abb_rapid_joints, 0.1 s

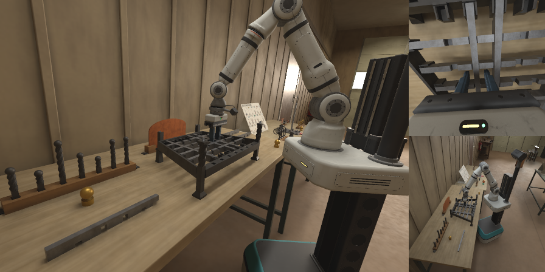R joints 9 28 123 0 29 -152, 491 -70 89, 0 0 -100, 60 80 0, 34. Torso joints 511. Base. Camera 547 759 329, -1 -97 -26, -100 -1 7
MoveAbsJ [9.2,28.0,122.6,-0.2,29.2,-152.5], vmax, fine, tool0;
g_MoveTo 33.6;
Set_torso [510.9];
Set_base [0.0,0.0,0.0];

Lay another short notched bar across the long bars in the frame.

MoveAbsJ [9.8,25.9,122.4,-0.2,31.5,-152.5], vmax, fine, tool0;
